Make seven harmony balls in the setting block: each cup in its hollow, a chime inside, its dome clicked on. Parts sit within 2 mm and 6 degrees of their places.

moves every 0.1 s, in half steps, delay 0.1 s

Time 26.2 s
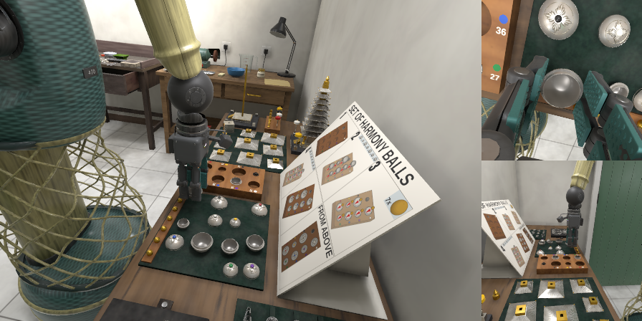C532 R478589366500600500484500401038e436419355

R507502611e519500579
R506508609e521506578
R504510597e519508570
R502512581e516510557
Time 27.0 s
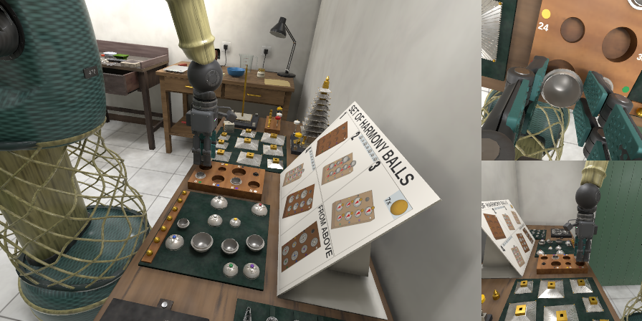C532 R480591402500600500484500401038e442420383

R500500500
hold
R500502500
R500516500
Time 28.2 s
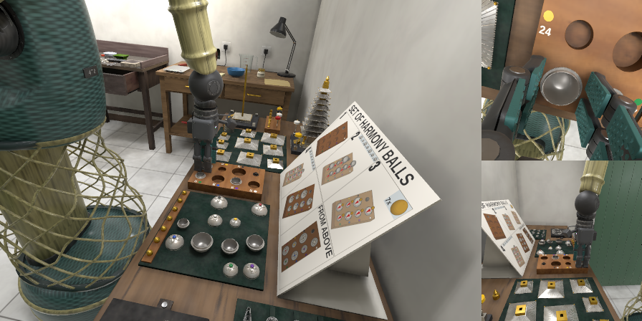C532 R480596403500600500485500401043e446424386

hold
R501488497
R505476488
R517472465
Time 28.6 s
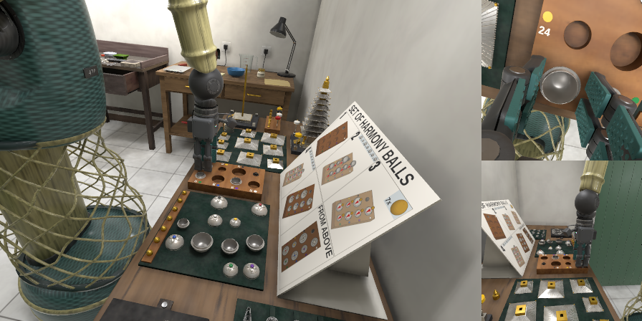C532 R481595402500600500485500401043e446423385

R530474439
R541480422e490500414
R545488413e495508409
R545494408e499514416
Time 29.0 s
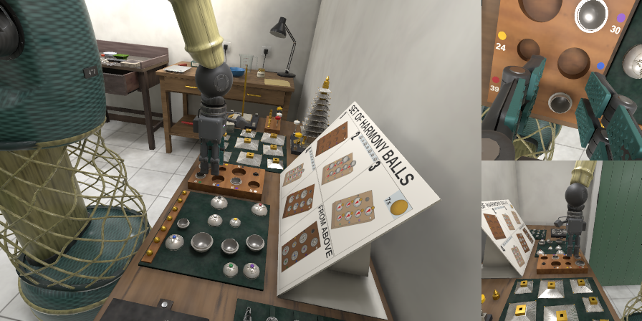C532 R488590388500600500485500401043e443421371

R548496409e499516420
R548498409e499520425
R548500409e499524429
R546504410e499526432
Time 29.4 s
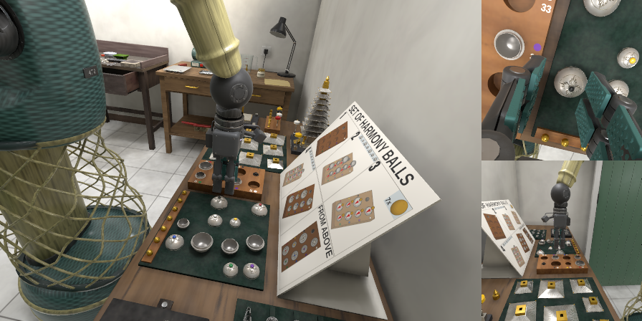C532 R498589368500600501485500401043e442425352

R546506410e498530435
R548506409e499532436
R545506413e501532440
R539508423e502530451
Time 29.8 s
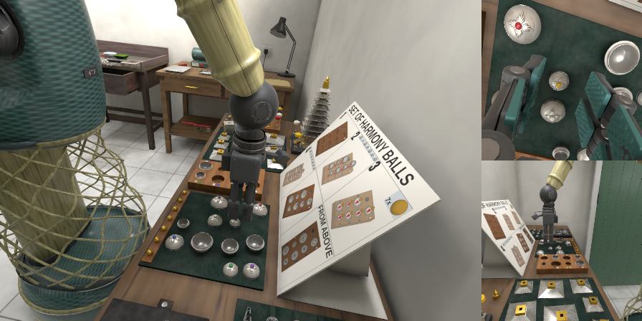C532 R510591345500600501485500401043e442434332

R532508438e503528464
R522508458e502520476
R513504474e502512487
R506502490e503504496
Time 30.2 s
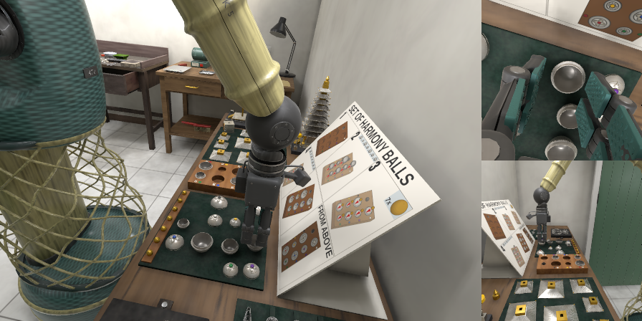C532 R515592335500600500485500401043e442438326

hold
hold
hold
hold
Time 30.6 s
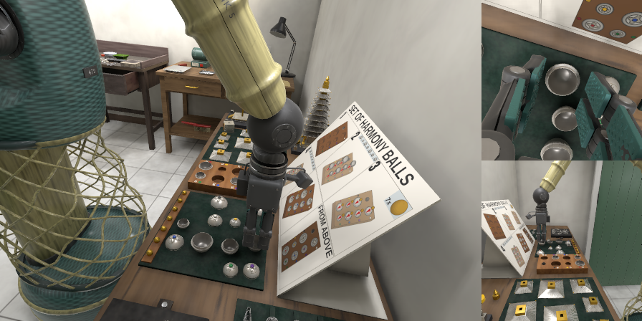C532 R515593335500600500485500401043e442439326

hold
hold
R501498502
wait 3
R498516501
R497530499
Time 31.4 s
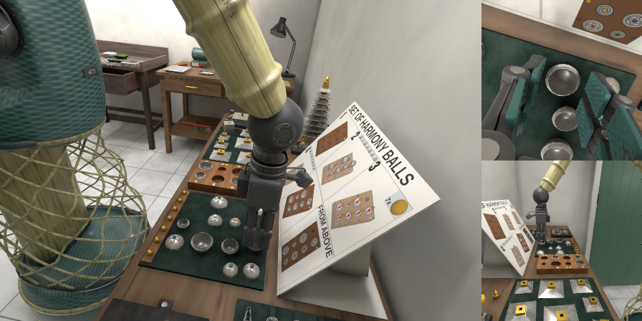C532 R515593335500600500485500401043e442439326

R499528498
R500516500
hold
hold
